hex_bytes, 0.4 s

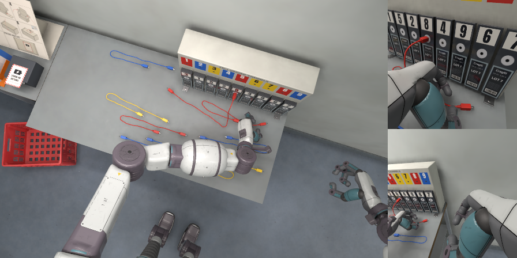R 498 1023 -25, -57 80 17, 38 7 92, 13, tips 24 34 133, 26 82 135, 9 54 93. L 278 1254 211, 54 80 25, 41 0 -91, 13, tips 24 -34 133, 26 -82 135, 9 -54 93. Base. Camera 1286, -1 99 15, 100 1 0

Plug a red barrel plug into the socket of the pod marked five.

800800800800800800E348008008008008008008008008008437FF87B7DC80483AE2B800800800800800800800800800800800800
